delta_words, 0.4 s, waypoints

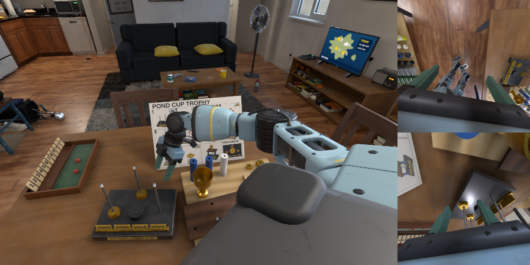R -137 550 493, -35 90 -26, 59 0 -80, 62. L -351 216 -110, -1 100 -1, 7 1 100, 110. Base. Head -46 37. Camera 1416, 0 60 80, 100 0 0

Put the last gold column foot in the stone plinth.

R right 121 up 42 away 67 cw 14 L right 0 B500500500
